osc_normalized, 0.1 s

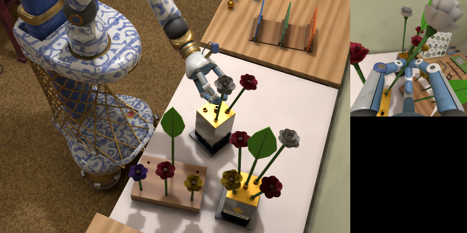R 637 -49 348, 87 -39 -29, -44 -89 -13, 6, tips 0 -14 147, 8 5 146, -8 5 145. Base. Camera 901 -631 1239, -31 44 -84, 82 58 0

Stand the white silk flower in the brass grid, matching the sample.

[-0.014, 0.012, -0.063, 0.007, -0.007, 0.000, 1.00, 0.000, 0.000, 0.000, 0.000, 0.000, 0.000, 0.000, 0.000, 0.000, 0.000, 0.000, 0.000]
